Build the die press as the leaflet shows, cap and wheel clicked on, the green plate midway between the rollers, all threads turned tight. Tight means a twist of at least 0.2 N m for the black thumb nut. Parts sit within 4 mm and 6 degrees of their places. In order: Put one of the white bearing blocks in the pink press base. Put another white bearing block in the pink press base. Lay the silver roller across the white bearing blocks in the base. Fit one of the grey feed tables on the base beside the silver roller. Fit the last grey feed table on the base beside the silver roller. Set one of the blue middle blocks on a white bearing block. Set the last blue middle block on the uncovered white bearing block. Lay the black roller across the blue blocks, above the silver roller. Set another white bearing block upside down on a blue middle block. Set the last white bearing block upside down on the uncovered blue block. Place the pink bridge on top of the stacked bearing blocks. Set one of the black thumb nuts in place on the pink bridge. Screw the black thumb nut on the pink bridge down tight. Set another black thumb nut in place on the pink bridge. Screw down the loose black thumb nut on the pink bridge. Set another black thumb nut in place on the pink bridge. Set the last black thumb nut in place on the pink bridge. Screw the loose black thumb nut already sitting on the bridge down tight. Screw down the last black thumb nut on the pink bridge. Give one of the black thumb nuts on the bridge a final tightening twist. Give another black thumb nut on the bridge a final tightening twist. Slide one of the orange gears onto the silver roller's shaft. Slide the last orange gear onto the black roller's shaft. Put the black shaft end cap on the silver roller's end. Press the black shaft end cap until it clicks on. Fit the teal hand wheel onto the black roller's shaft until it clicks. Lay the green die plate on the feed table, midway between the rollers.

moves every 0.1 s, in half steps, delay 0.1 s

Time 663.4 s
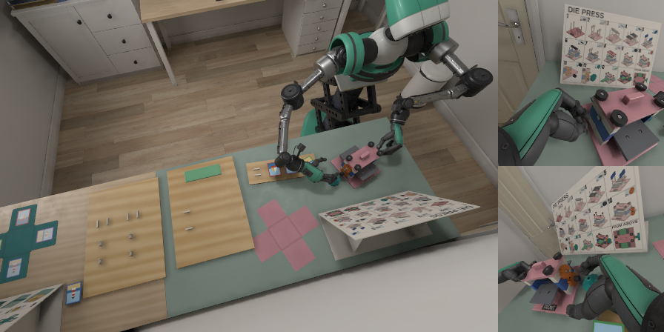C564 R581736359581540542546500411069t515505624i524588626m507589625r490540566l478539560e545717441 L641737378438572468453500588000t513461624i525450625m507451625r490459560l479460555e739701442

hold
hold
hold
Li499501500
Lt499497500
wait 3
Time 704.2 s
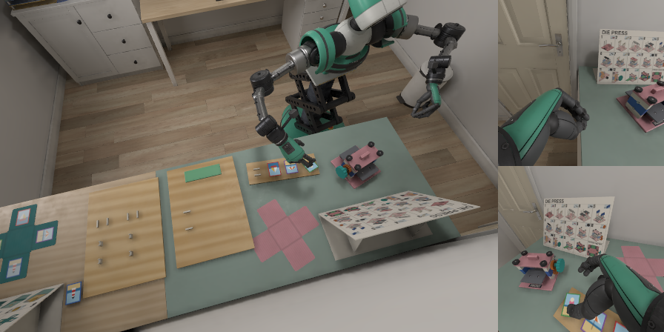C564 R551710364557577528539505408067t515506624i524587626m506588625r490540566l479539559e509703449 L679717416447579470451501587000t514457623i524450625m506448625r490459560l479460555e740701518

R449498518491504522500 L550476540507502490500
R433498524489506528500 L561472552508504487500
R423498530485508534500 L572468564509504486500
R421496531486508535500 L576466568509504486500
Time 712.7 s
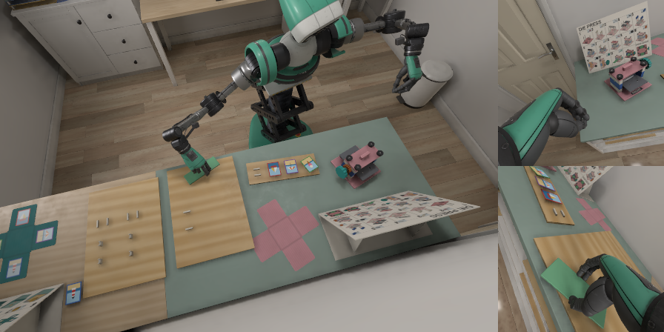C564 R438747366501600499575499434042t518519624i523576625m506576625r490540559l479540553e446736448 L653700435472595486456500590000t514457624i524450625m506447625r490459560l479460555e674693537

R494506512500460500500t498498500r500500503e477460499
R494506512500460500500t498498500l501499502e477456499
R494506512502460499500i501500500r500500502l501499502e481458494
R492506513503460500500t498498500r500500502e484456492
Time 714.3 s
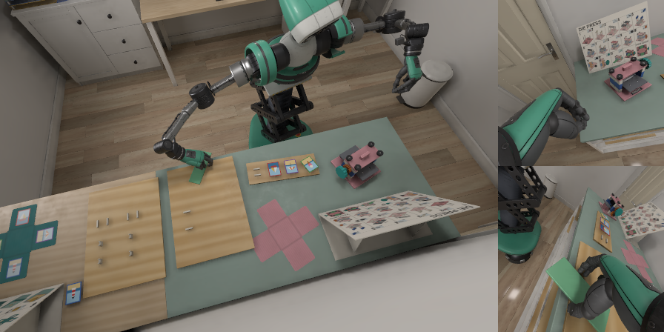C564 R435748371501600500600499504065t515507624i523587625m506587625r490541566l478539559e438713442 L653700435472595487456500590000t513457623i524450625m506447625r490459560l479460555e674694537

Ri501500500
Ri500499500
R500496500i500499500
R500492503
R500486510
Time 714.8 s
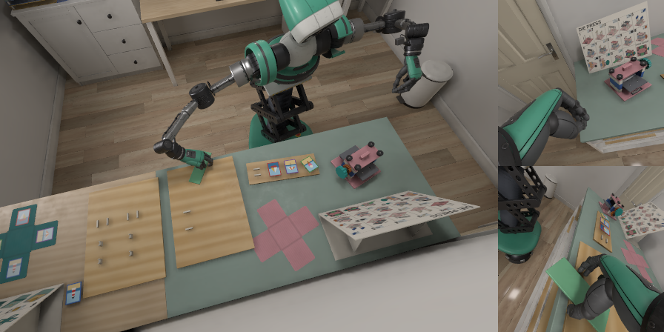C564 R435747371501600500600499503067t515506624i524588625m506587625r490541566l478539559e438713442 L653700435472595487456500590000t513457623i524450625m506447625r490459560l479460555e674694537

R499484523e494510519
R500486537e490516537
R498488551e489524546
R497492547e493522540
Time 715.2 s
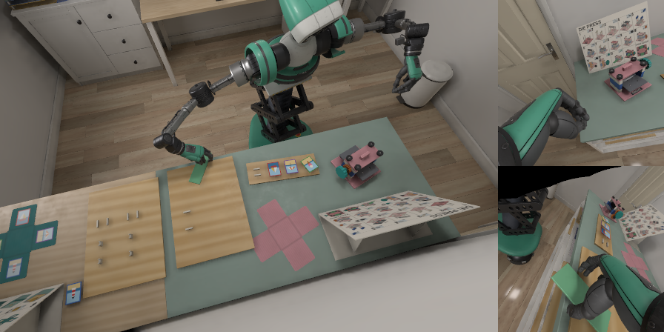C564 R435744377501600500600499503067t515506624i524588625m506587625r490541566l478539559e437715446 L653700435472595487456500590000t513457623i524450625m506447625r490459560l479460555e674693537

R499496533e494512529
R500498517e496502515
hold
hold
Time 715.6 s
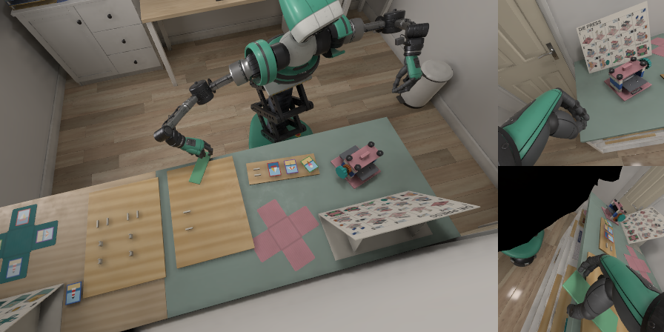C564 R435743384501600500600499503067t515506624i524588625m506587625r490541566l478539559e436718453 L653700435472595487456500590000t513457623i524450625m506447625r490459560l479460555e674693537

hold
hold
R500500493499506498500
R500502483499512498500e496488498
R500506470500520500500e495480496
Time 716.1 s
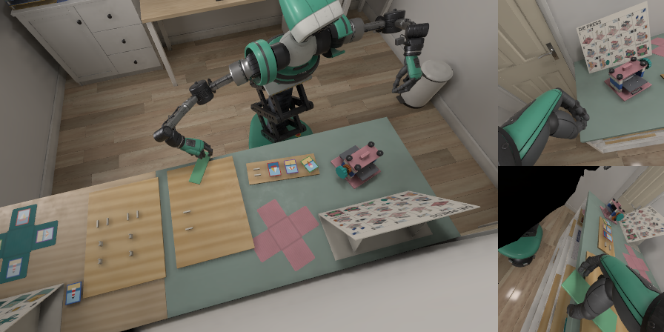C564 R435743382501600500600499500067t515506624i524588625m506587625r490541566l478539559e436718453 L653700435472595487456500590000t513457623i524450625m506447625r490459560l479460555e674693537

R499508461501526502500e498484491
R498510457500528500500e500488487
R497512460500528500500
R500514470498520501500
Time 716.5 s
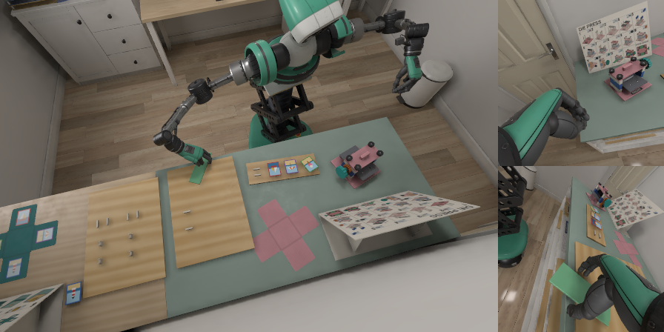C564 R435745374501600501598499482067t515506624i524588625m506587625r490541566l478539559e435714451 L653700435472595487456500590000t513457623i524450625m506447625r490459560l479460555e674694537

R500514483497512500500
R500512493
R499508498500502500500
R500506500
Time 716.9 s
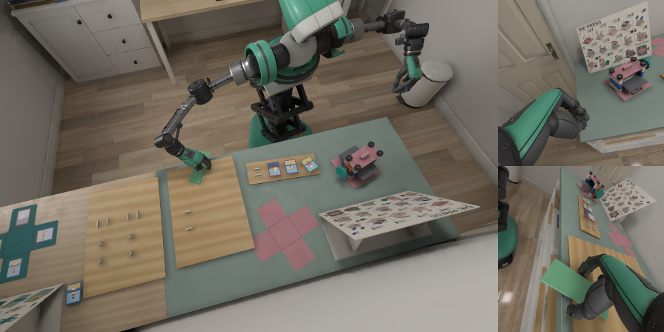C564 R435748370502600500597498474067t515506624i524588625m506587625r490541566l478539559e436714450 L653700435472595486456500590000t513457623i524450625m506447625r490459560l479460555e674694537

Lt499496499
Rm500501501
Rm500502501
Lt500496499
hold
Rt500503500i500497500m500498501
R498502501t500505500i500494500m500495501
R498498501
Rt500505500i500495500m500495500
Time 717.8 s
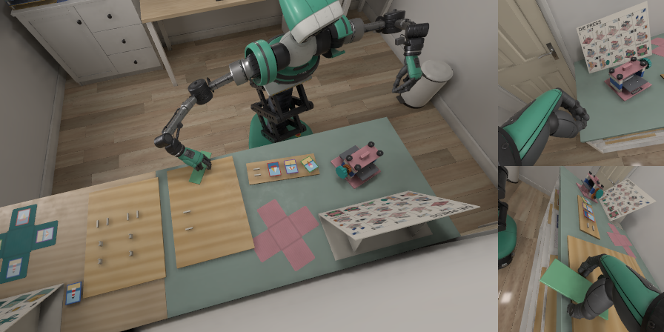C564 R435748370502600499596498474063t515508624i524585625m506586625r490541566l478539559e436714450 L653700435472595486456500590000t513457624i524450625m506447625r490459560l479460555e674694537

Rt500504500i500496500m500495500
Rt500499500i500499500m500499500
R500500500t501509499i500495500m500495499r500500499l501500499
R500500500500494500500t501520497i499490499m500490498r500500497l501500498
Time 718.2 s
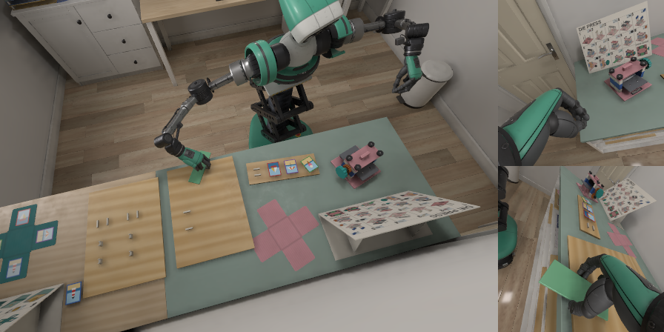C564 R435748370501600500596499474054t515512624i524581625m506581625r490541566l478539559e436714450 L653700435472595487456500590000t513457624i524450625m506447625r490459560l479460555e674694537

R500500500500488500500t502530494i499485498m500485496l501500497
R497500500500482500500t501523496i499488498m500489497r500500497 Lt500497499
R497502500500476500500t500517498i499491499m500491499r500500497l500500498
R497506500500472500500t500509499i500496500m500495499r500500497l500500498
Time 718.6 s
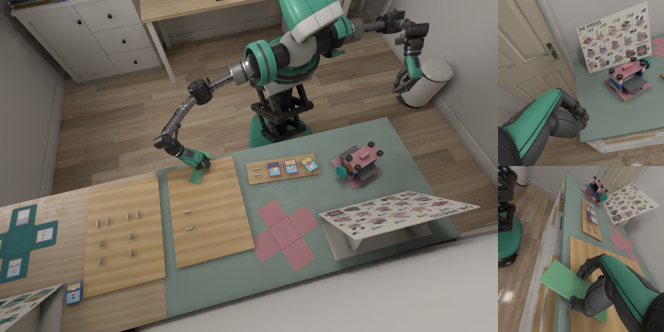C564 R435747371501600500598499482040t515520624i523574625m507577624r490540563l479539557e436712448 L653700435472595486456500590000t513457624i524450625m506447625r490459560l479460555e674694537

R496506498500472500500t500505500i500498500m500497500r500500497l500500498
R496506498500478500500t500502500i500499500m500498500r500500497l501501498
R497506500500484500500t499500500i501500500l500500498
Rt499497500i500503500m500501500r499500500l501500500
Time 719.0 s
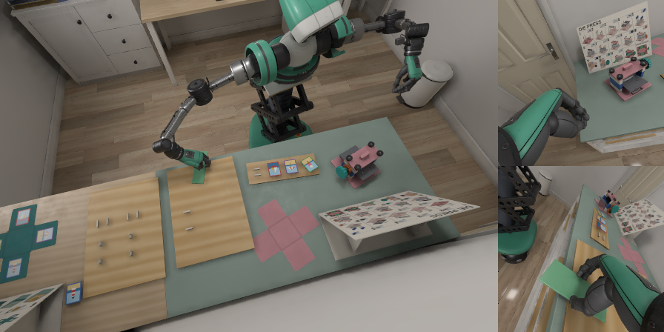C564 R434747370501600500600499500040t517521624i523575625m507577625r490540560l479540554e437707443 L653700435472595486456500590000t513457624i524450625m506447625r490459560l479460555e674694537

Rt498490500i500508500m500507500r500500503l500500502
Rt498486500i500512500m500511500r500500504l500499506
Rt498485500i500512500
Rt499486500i500506500r500500502
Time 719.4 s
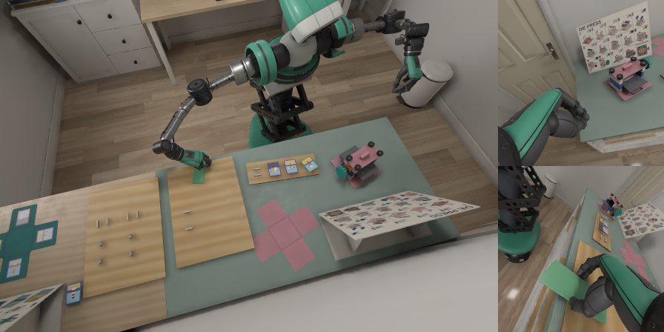C564 R434747370501600500600499504051t516516624i523582625m507583625r490540562l479540556e437706442 L653700435472595486456500590000t513457624i524450625m506447625r490459560l479460555e674694537

Rt499489500r500500502
Rt500491500r500500502
Rr500500502
R497502500
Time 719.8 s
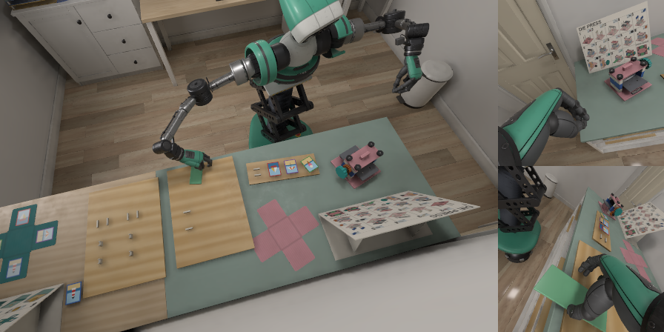C564 R435747370501600500600499504068t514505624i524588625m506587625r490540564l479539559e437706442 L653700435472595486456500590000t513457624i524450625m506447625r490459560l479460555e674694537

R497498502
R497492510t500498500
R498486521t501500500
R500484540t501503500
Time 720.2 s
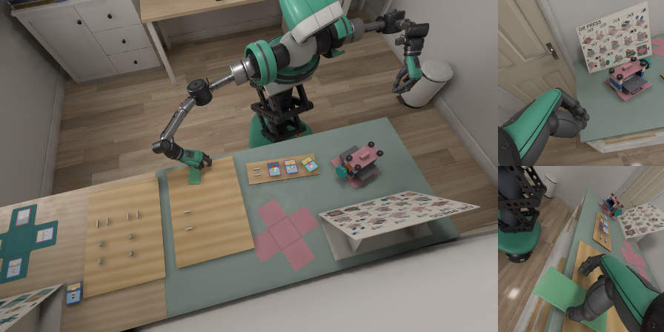C564 R434746371501600500600499504072t515501624i524588625m506587625r490540566l479539559e437707443 L653700435472595487456500590000t513457624i524450625m506447625r490459560l479460555e674694537

R501486552t500505500
R499492546e491526539
R498496531e493510528
R500498517e495502514
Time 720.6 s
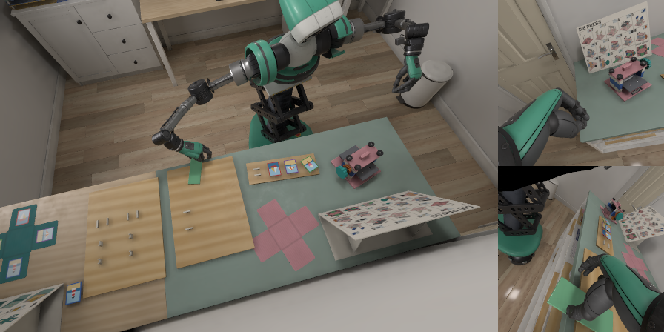C564 R434744380501600499600499503068t515505624i524588625m506587625r490540566l479539559e435714451 L653700435472595487456500590000t513457624i524450625m506447625r490459560l479460555e674694537

Lm500501499
hold
hold
hold
R484512499500502500500
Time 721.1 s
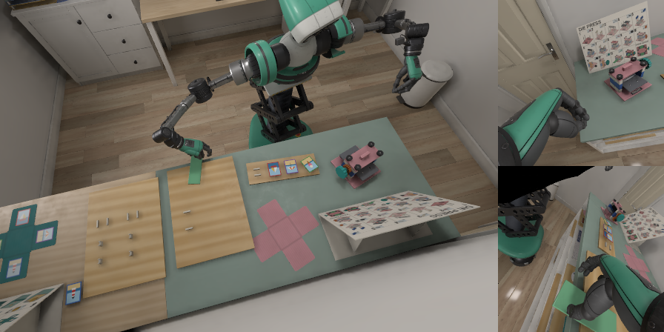C564 R434743382501600500600499504067t515505624i524588625m506587625r490540566l479539559e435715453 L653700435472595487456500590000t513457624i524450625m506447625r490459560l479460555e674694537

R472524496500504500500e497484500
R475528496500504500500e496482501
R487524500500504500500t500504500i500496500m500497500e498498501
R496516501t500507500i500494500m500495500e500506500
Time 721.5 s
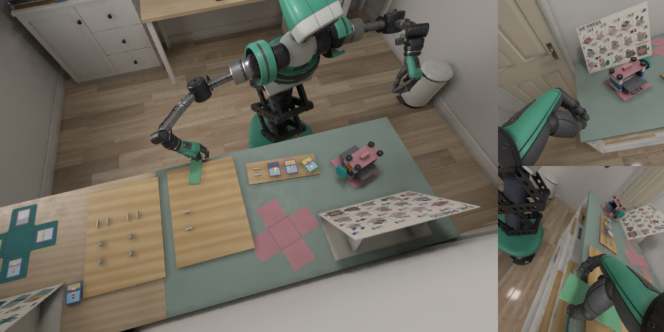C564 R430747382501600500600499502067t515505624i524588625m506587625r490540566l479539559e434712452 L653700435472595486456500590000t513457624i524450625m506447625r490459560l479460555e674693537

Ri500494500
Rt500506500i500495500m500495500
R500500500t500505500i500495500m500495500
Rt500500501i500495500m500495500
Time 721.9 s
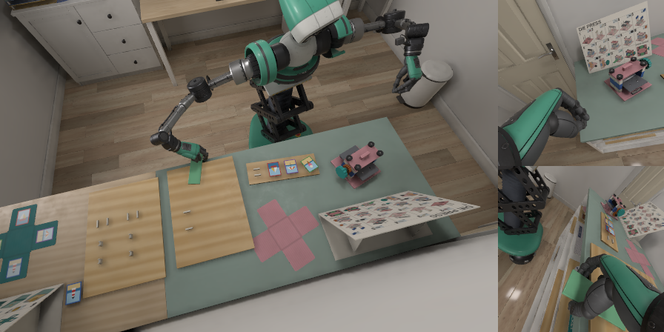C564 R429750382502600500600498500056t515511624i523582625m506583625r490540566l479539559e434713453 L653700435472595487456500590000t513457624i524450625m506447625r490459560l479460555e674693537

Rt500503500i500498500m500499500
Rt501515499i500495500m500495499r500500498l500501499
Rt502526496i499491499m500492498r500500497l501500497
Rt502528495i499488499m499489498
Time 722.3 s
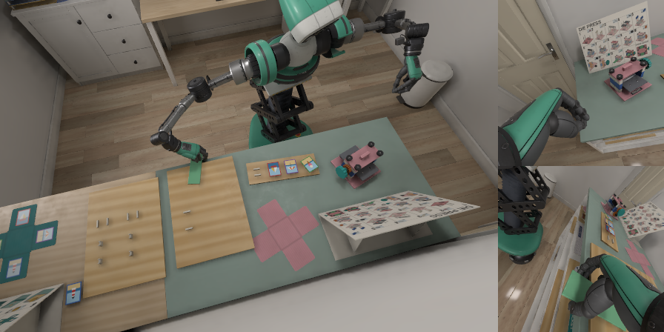C564 R429750382501600500600499500053t515512624i524580625m506580625r490540565l479539559e434713453 L653700435472595487456500590000t513457624i524450625m506447625r490459560l479460555e674693537

Rt502527494i499486498m499487497r500500497l501501497
Ri499485498m499486497r500500497l501500498
Rm500486497l500500498
R500498500r500500497l500500498
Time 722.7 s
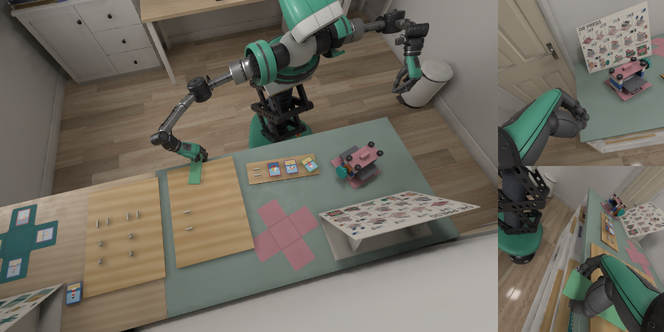C564 R429750382501600500600499500050t515515624i524580626m506580625r490540561l479540555e434713453 L653700435472595487456500590000t513457624i524450625m506447625r490459560l479460555e674693537

R500492500
R500484500r500501497l500501498
R503468500
R506454501
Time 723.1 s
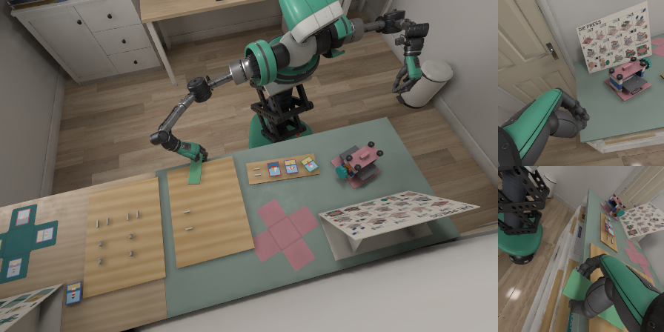C564 R429748382502600500600498500050t515515624i524580626m506580625r491540558l479540553e434713452 L653700435472595487456500590000t513457624i524450625m506447625r490459560l479460555e674693537

R524448505500496500500r499501499l500501499e497488502 Lt499497499m500502499
R544454509500494500500e495492516
R572472516501492502500e495506526
R593488521500492500500r500501499l500501499e496518528
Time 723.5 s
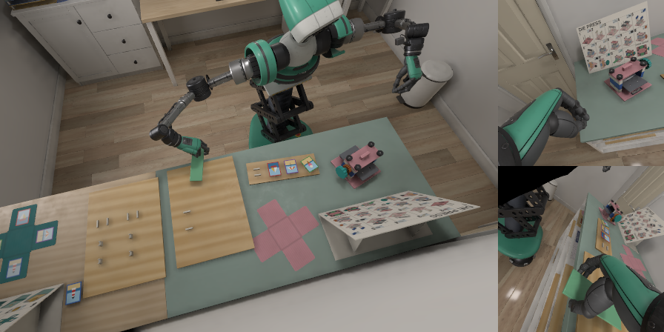C564 R433739382501600500600499502050t515514624i524580626m506580625r490541557l479541552e434711453 L653700435472595487456500590000t513457624i524450625m506447625r490459560l479460555e674693537

R604494523502490499500e499520526
R608496525502490499500e500516517
R608496525500490497500e501514512
R608498525500488497500e500508507
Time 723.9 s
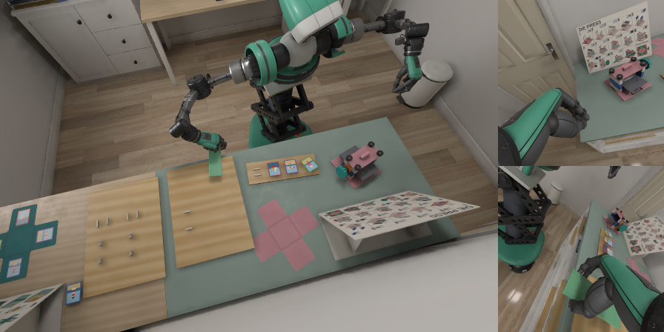C564 R455736387500600501600500510050t515514624i524580626m506580625r490542556l478542551e433715458 L653700435472595487456500590000t513457624i524450625m506447625r490459560l479460555e674693537

R608498525500488497500e500502500
R609496523502490499500
R609496523500490500500
R609496523499488498500
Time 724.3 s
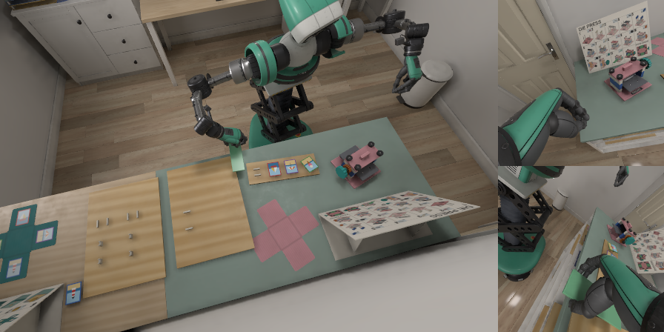C564 R478736392499600501598500518050t515515624i524580626m506580625r490542556l478542551e433715458 L653700435472595487456500590000t513457624i524450625m506447625r490459560l479460555e674694537

R607496523500488497500
R607496523500490497500
R608496522500490497500
R609498523499490498500
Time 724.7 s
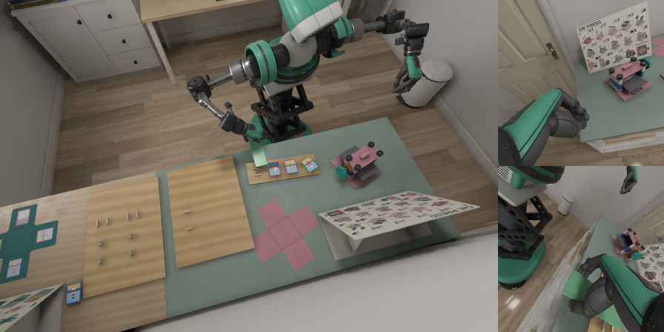C564 R502735398499600501596500526050t515515624i524580626m506580625r490542556l478542551e434712452 L653700435472595487456500590000t513457624i524450625m506447625r490459560l479460555e674694537

R608498525499490498500
R607496523500490497500
R608496522500490497500
R608496522500490500500
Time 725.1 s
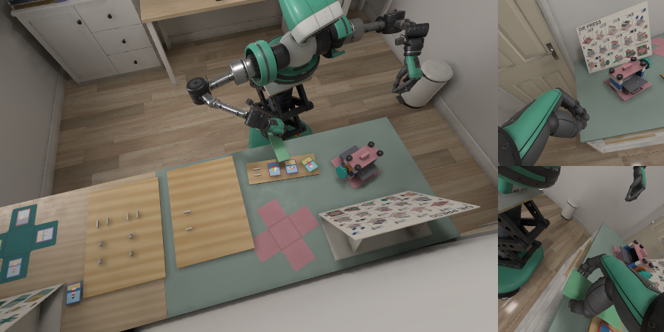C564 R525735403499600502594500534050t515515624i524580626m506580625r490542556l478542551e438702439 L653700435472595487456500590000t513457624i524450625m506447625r490459560l479460555e674694537

R607496520500490500500
R607498520499490498500e568432430 Lt500497499
R608498522499490498500
R608496522500490497500
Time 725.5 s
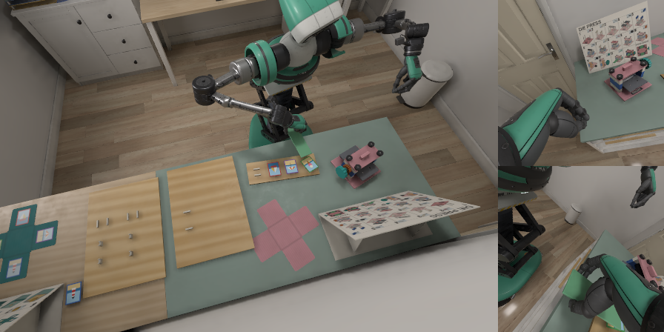C564 R548734408498600502591501542050t515515624i524580626m506580625r490542556l478542551e450685424 L653700435472595487456500590000t513457624i524450625m506447625r490459560l479460555e674694537

R607496520499490498500
R606498519498490497500
R597498517498490497500
R584496515499492498500e580486471
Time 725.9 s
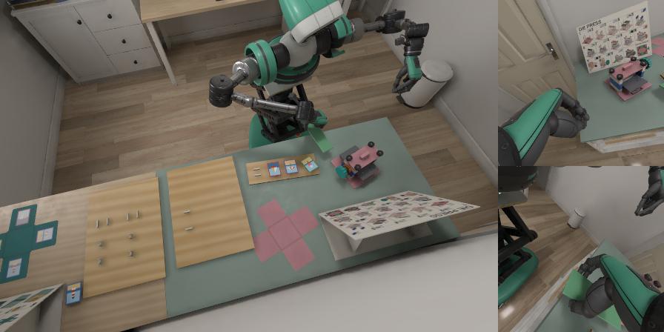C564 R571734413498600502587501549050t515515624i524580626m506580625r490542556l478542551e471674412 L653700435472595487456500590000t513457624i524450625m506447625r490459560l479460555e674693537

R560496510499496498500e557498480
R536498505500498497500
R517498500
R504498499499500498500
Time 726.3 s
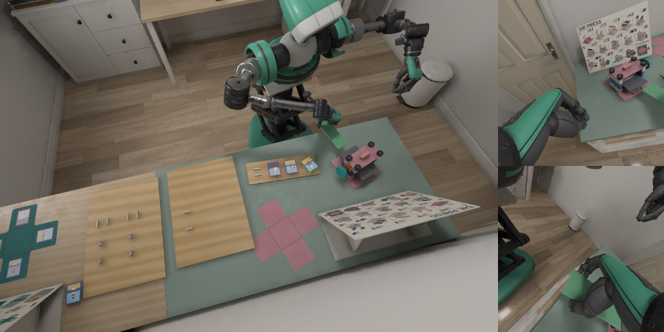C564 R584734416498600502585500553050t515515624i524580626m506580625r490542556l478542551e484672407 L653701435472595487456500590000t513457624i524450625m506447625r490459560l479460555e674694537

hold
hold
hold
hold
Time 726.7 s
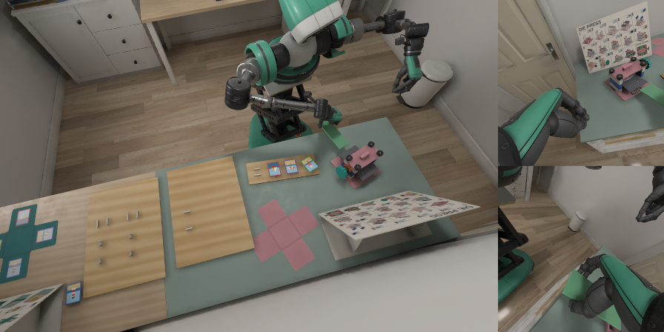C564 R585734416499600502585500553050t515515624i524580626m506580625r490542556l478542551e484672407 L653700435472595487456500590000t513457624i524450625m506447625r490459560l479460555e674694537

hold
R500498497
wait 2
R498500501
hold
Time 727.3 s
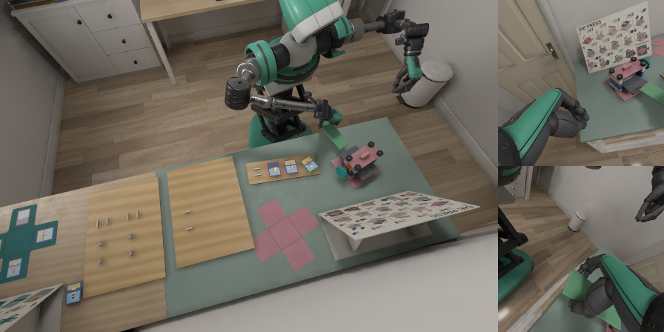C564 R585734415499600502585500553050t515515624i524580626m506580625r490542556l478542551e484672407 L653700435472595487456500590000t513457624i524450625m506447625r490459560l479460555e674694537

hold
R503500498498500497500
R506502495495500496500
R510506493494498495500
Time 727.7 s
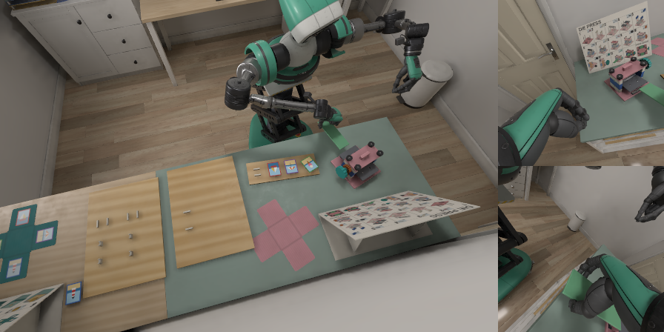C564 R585734415500600501585499553050t515515624i524580626m506580625r490542556l478542551e484672407 L653700435472595487456500590000t513457624i524450625m506447625r490459560l479460555e674694537

R512510489490498493500
R515512484490500493500
R517512480492500493500
R518510474
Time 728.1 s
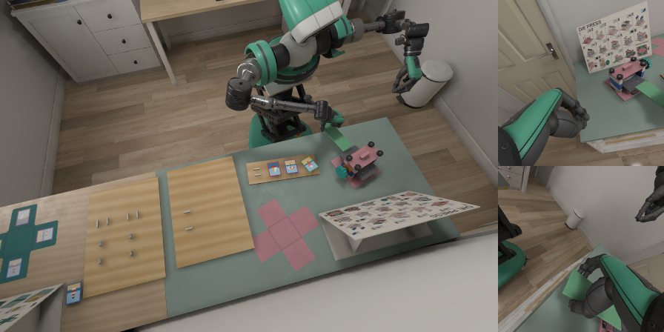C564 R589736412504600495584499554050t515515624i524580626m506580625r490542556l478542551e485672406 L653700435472595487456500590000t513457624i524450625m506447625r490459560l479460555e674694537

R520508470
R521508467
R519506469
R521504467
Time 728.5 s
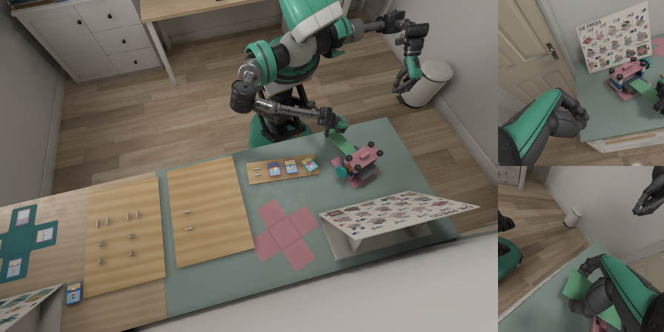C564 R593739405505600494584498554050t515515624i524580626m506580625r490542556l478542551e490675405 L653700435472595487456500590000t513457624i524450625m506447625r490459560l479460555e674694537

R521500465
R524500462497500500500
R525498459
R527498460e530518493
